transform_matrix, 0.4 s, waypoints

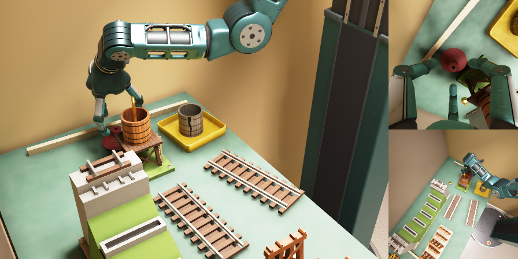R 481 -221 70, 0 0 -100, -17 99 0, 71, tips 0 -44 152, 38 22 152, -38 22 152. Base. Camera 790 679 726, -41 -69 -60, -85 52 -2
matrix: -0.986 -0.167 0.001 0.481 -0.167 0.986 0.002 -0.221 -0.001 0.002 -1.000 0.070; gripper: 0.071; thumb: 0.000 -0.044 0.152; index: 0.038 0.022 0.152; middle: -0.038 0.022 0.152
base: 0.000 0.000 0.000

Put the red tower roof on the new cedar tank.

matrix: -0.989 -0.146 0.000 0.480 -0.146 0.989 -0.002 -0.221 0.000 -0.002 -1.000 0.063; gripper: 0.070; thumb: 0.000 -0.042 0.152; index: 0.036 0.021 0.152; middle: -0.036 0.021 0.152
